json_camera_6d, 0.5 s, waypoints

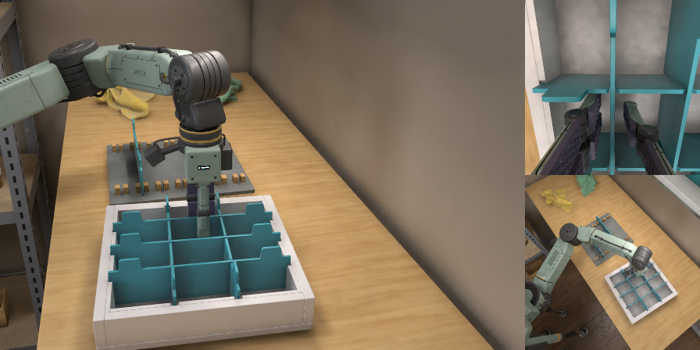R -99 77 872, -3 89 45, 20 45 -87, 24. Camera 1379, 4 -89 -45
{"arm": {"position": [-0.099, 0.077, 0.872], "rotation": [0.980, -0.059, 0.191, 0.197, 0.452, -0.870], "gripper": 0.024}}

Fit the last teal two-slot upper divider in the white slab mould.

{"arm": {"position": [-0.098, 0.031, 0.849], "rotation": [0.980, -0.059, 0.191, 0.196, 0.451, -0.871], "gripper": 0.024}}
